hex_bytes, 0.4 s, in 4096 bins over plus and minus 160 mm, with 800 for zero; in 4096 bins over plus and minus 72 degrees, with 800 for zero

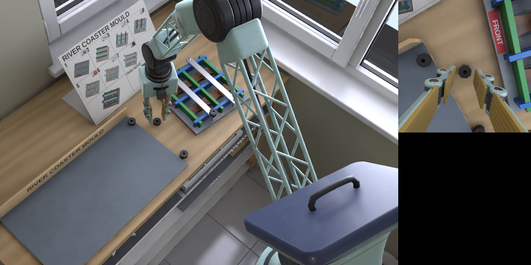R -28 1430 1029, 0 100 0, 96 0 28, 41. Camera 2289, 8 83 56, 100 -9 0

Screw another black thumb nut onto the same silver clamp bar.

7FF80293B800800800C4C
